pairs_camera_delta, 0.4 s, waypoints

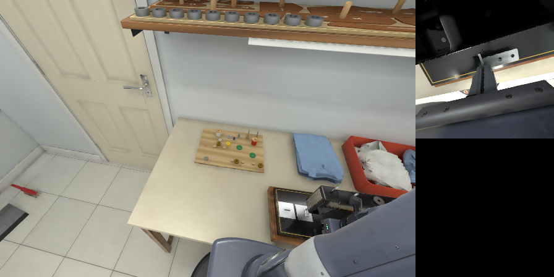R 411 326 592, 3 55 84, 99 12 -11, 3. Base. Camera 766, 0 -67 -74

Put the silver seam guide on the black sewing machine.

position x=+0 y=+6 z=+0 rotation rx=+0.0 ry=-0.1 rz=-0.1 grip=-3 | base forward=+0 left=+0 turn_left=+0.0
